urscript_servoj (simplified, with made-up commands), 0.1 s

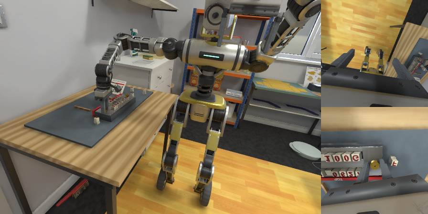R joints 36 93 -59 106 -94 68 -87, 324 -474 66, 0 0 -100, 98 21 0, 30. L joints 141 11 -121 63 141 -101 42, 458 83 464, 0 0 -100, 0 -100 0, 110. Torso joints 406. Base. Camera 1000 20 491, -87 -24 -43, -31 95 9
right: servoj([0.6344, 1.6177, -1.0237, 1.8429, -1.6459, 1.1841, -1.5257])
right: rq_move(185)
left: servoj([2.4667, 0.1954, -2.1037, 1.0968, 2.4659, -1.7551, 0.7406])
left: rq_move(0)
set_torso([0.406])
set_base([0.000, 0.000, 0.0000])

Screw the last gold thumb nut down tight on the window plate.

right: servoj([0.6313, 1.6178, -1.0206, 1.8434, -1.6463, 1.1847, -1.3680])
right: rq_move(208)
left: servoj([2.4672, 0.1959, -2.1035, 1.0977, 2.4660, -1.7549, 0.7410])
